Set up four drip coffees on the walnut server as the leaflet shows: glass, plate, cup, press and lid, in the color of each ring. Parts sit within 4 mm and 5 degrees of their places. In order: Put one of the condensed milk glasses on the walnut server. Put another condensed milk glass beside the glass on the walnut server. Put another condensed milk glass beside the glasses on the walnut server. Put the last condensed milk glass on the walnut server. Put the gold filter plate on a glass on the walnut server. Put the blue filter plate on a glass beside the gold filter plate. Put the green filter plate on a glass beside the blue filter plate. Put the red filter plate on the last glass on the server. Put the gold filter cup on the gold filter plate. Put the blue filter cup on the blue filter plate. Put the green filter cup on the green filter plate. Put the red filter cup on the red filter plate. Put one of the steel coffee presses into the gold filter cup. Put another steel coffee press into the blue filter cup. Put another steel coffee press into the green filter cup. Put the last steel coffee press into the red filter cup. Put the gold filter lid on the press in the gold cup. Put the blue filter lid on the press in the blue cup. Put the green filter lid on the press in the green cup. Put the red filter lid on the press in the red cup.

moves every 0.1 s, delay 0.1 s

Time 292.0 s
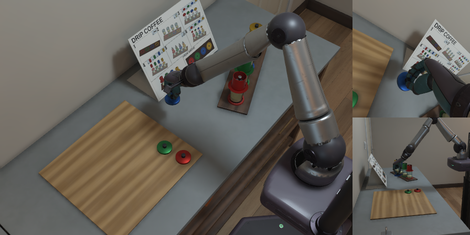C553 R498791500500600500443500582005t515535624i524559626m506551624r490543556l478542551e573676456

R556486547500515500500e529493505
R556487547500515499500e530495507
R556486547500515499500e530497508
R556487546500515499500e528498507
R556487546500515500500e528499507
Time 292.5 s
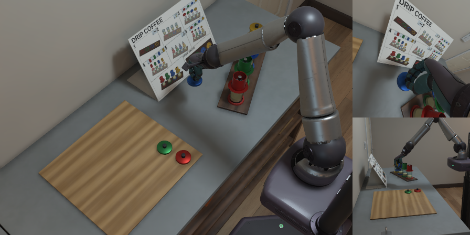C553 R520786519500600500462500592005t515535624i524559626m506551624r490543556l478542551e585672457

R556487546500514500500e527501508
R556487546500514500500e528503509
R556486546501514500500t504510497i498489496e527505510
R556487546501513500500
R556486546501512500500
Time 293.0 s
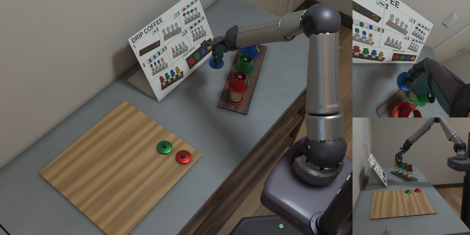C553 R544780540500600500483500599005t515535624i524559626m506551624r490543556l478542551e598673462

R556487546500511500500
R556488546500511500500
R555490545500510500500
R552493542501509500500e526517516
R545498536501507500500e523518516
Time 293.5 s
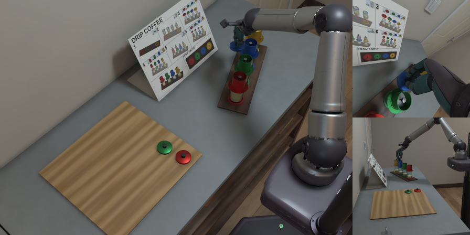C553 R566776559500600500498500600005t515535624i524559626m506551624r490543556l478542551e609678467

R537503530501505500500e518518515
R526507521e510515512
R514510511500502500500
R507509504
hold
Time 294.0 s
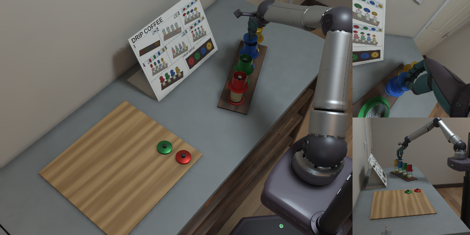C553 R578778570500600500504500600005t515535624i524559626m506551624r490543556l478542551e613684472

hold
hold
hold
Rm500501500
R500499498
R499499497
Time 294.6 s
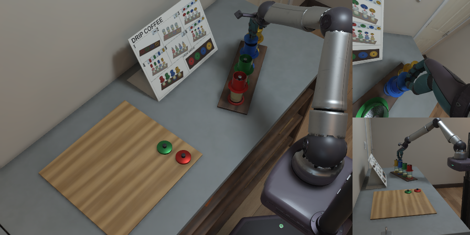C553 R579779570500600500505500600005t515535624i524559626m506552624r490543556l478542551e613684472

hold
hold
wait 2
R500500498
R500501497
R500503497
